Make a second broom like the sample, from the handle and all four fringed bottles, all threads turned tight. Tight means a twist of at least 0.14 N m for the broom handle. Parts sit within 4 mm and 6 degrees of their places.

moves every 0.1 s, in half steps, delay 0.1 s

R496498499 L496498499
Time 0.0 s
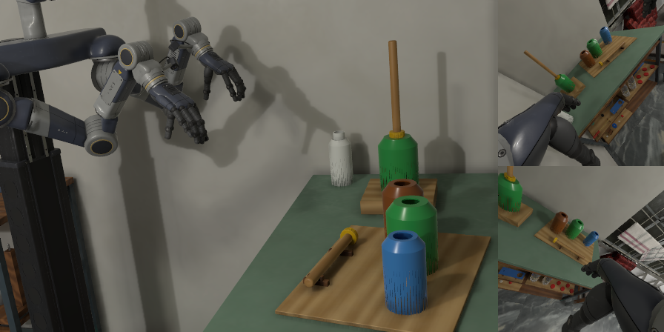C517 R449596652500600500582500442096t515488623i521606624m504606625r487607622l472604602e383600697 L468591748500600500418500558096t515512623i521394624m504394625r487393622l472396602e420599805

B503500499
B510499497
R500500498 B519498494
B529496491
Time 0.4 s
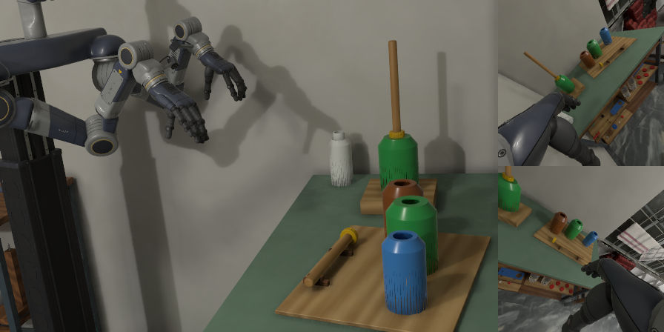C517 R450596649500600499581500442096t515488623i521606624m504606625r487607622l472604602e386600694 L470591745500600500419500558096t515512623i521394624m504394625r487393622l472396602e424599801

B538495488
B545494486
B550494485
B554493484
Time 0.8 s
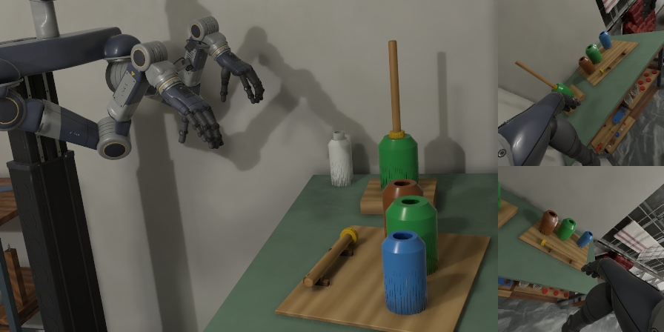C517 R461596633500600500579500439096t515488623i521606624m504606625r487607622l472604602e396600683 L484591729500600500421500561096t515512623i521394624m504394625r487393622l472396602e436599790

B556493482
B557492482
B556493482
B554493483
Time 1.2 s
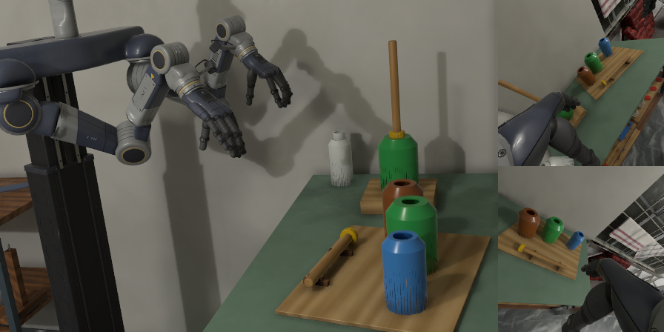C517 R476596607499600500575500434096t515488623i521606624m504606625r487607622l472604602e416600659 L505592701500600500425500566096t515512623i521394624m504394625r487393622l472396602e463599762

B549494485
B543494487
B536496488
B528497491
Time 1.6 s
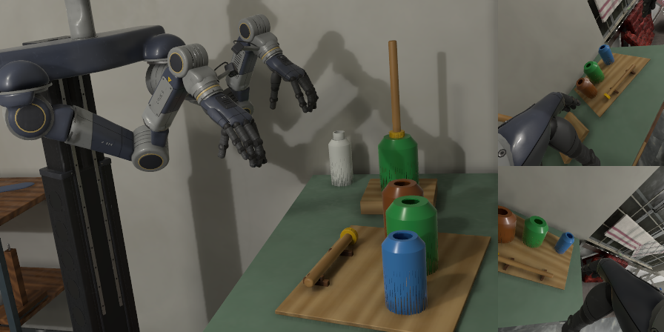C517 R485597590499600500573500431096t515488623i521606624m504606625r487607622l472604602e425600646 L517592682499600500427499569096t515512623i521394624m504394625r487393622l472396602e476599748

B519498494
B509499497
hold
hold
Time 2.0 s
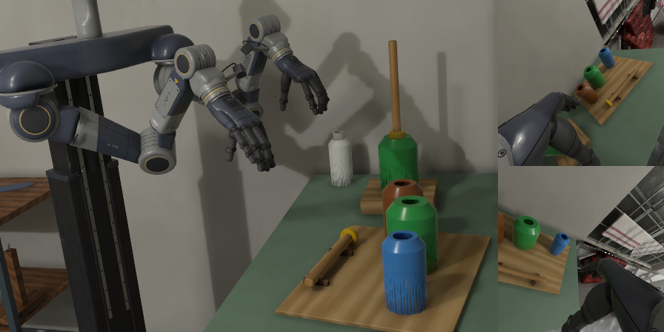C517 R488596583499600500572500430096t515488623i521606624m504606625r487607622l472604602e431600639 L522592675500600500428499570096t515512623i521394624m504394625r487393622l472396602e483599739

Li500499500
Lt500505498i500494497m500497498r500499500
Lt499512494i500487493m500490494r500494497l500497498
Lt499518489i500481488m500486491r500490494l500493495
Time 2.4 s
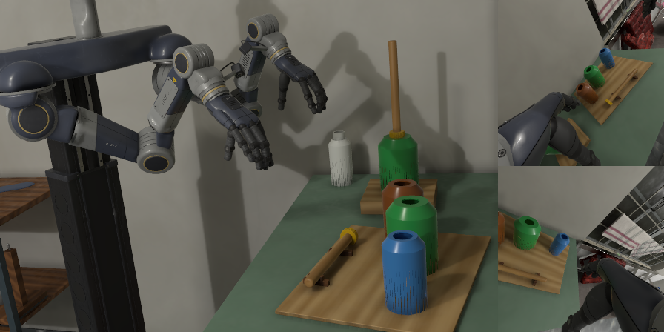C517 R488596583500600500572500430096t515488623i521606624m504606625r487607622l472604602e431600638 L522591675500600500428500570096t515517621i521391623m504390623r487391621l472395602e484599739

Lt501519486i500481487m500480486r500481487l498485488
Lt499512490i500487488m500486489r500486489l498484486
Lt500506494m500491493
Lt500502497i500497496m500497497r500494494
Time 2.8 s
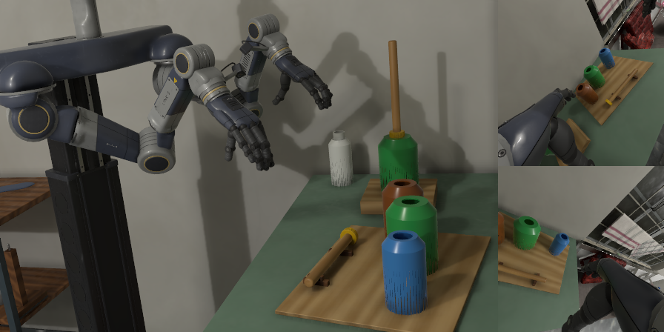C517 R488596584500600500572500430096t515488623i521606624m504606625r487607622l472604602e431600638 L522591676500600500428500570096t514535608i521371608m504371609r487374608l470379588e484599739

Ll499496495
L500502504500496500500t500496504i500507506m500506505r500506505l502506506
L504508522497486499500t500488510i500512510m500512510r500511509l502511511
L510514541493476498500i500512509m500512509r500511509l502511511e452516521
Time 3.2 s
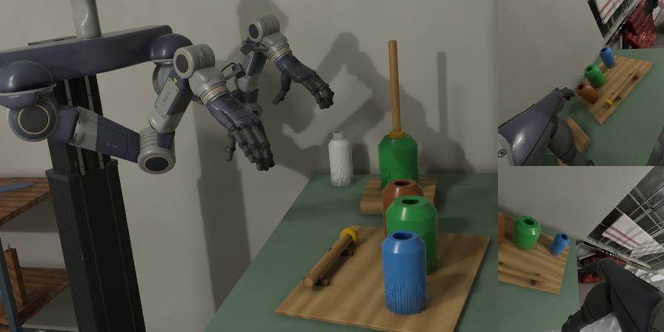C517 R488596583500600500572500430096t515488623i521606624m504606625r487607622l472604602e431600638 L522592676500600500427500568096t515534609i521374611m504373611r487374609l471381590e483599739

L516522558490464497500t500490507i500513509m500512509r500511508e433522526
L521526569488456496500t500494503i500505503m500505503r500504503l500504503
L523528575487452494500t500496502i500505503m500505503r500505503
L525530576487452494500t500496502i500503502m500504502r500504502
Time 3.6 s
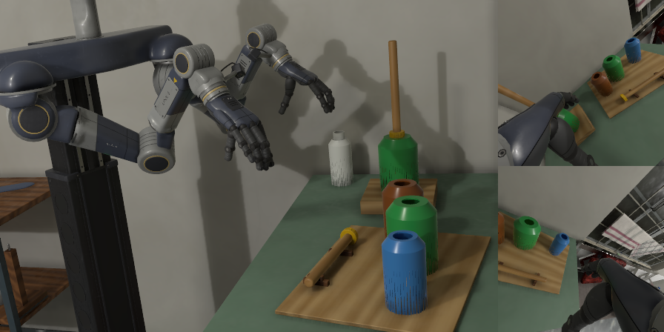C517 R488596584500600500572500430096t515488623i521606624m504606625r487607622l472604602e431600638 L528598691504600491409507540096t515521618i521387620m504386621r487386617l472391599e467607743

L525532574488452496500t500496503i500501501m500501501e438534494
L523532575488452496500t500496500i500506502m500504501e440526495
L522530577488450496500t500502499i500501501m500501501e452530487
L522530577488450496500t500495502i500502501m500501500
